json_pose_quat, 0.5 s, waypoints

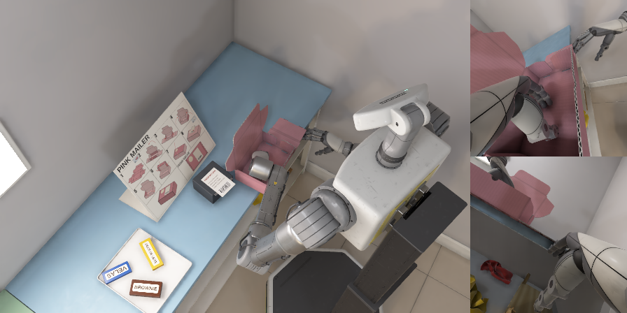R 474 -320 712, 67 34 -66, 64 19 74, 99, tips 9 -6 134, 25 109 136, 7 109 136, -11 109 132. L 495 -31 798, 0 0 -100, -71 71 0, 44, tips 14 -21 134, 25 -81 135, 7 -83 135, -12 -84 131. Base. Camera -158 733 2527, 38 -36 -85, -68 -74 1
{"right": {"position": [0.474, -0.320, 0.712], "rotation": [0.193, 0.525, 0.746, 0.361], "gripper": 0.099, "thumb": [0.009, -0.006, 0.134], "index": [0.025, 0.109, 0.136], "middle": [0.007, 0.109, 0.136], "ring": [-0.011, 0.109, 0.132]}, "left": {"position": [0.495, -0.031, 0.798], "rotation": [0.001, 0.383, -0.924, -0.002], "gripper": 0.044, "thumb": [0.014, -0.021, 0.134], "index": [0.025, -0.081, 0.135], "middle": [0.007, -0.083, 0.135], "ring": [-0.012, -0.084, 0.131]}, "base": [0.000, 0.000, 0.000]}

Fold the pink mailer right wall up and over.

{"right": {"position": [0.481, -0.321, 0.737], "rotation": [0.186, 0.495, 0.755, 0.387], "gripper": 0.083, "thumb": [0.011, 0.002, 0.134], "index": [0.025, 0.099, 0.136], "middle": [0.007, 0.099, 0.136], "ring": [-0.011, 0.099, 0.132]}, "left": {"position": [0.494, -0.030, 0.788], "rotation": [0.000, 0.378, -0.926, 0.000], "gripper": 0.047, "thumb": [0.013, -0.019, 0.134], "index": [0.024, -0.083, 0.136], "middle": [0.006, -0.083, 0.135]}}
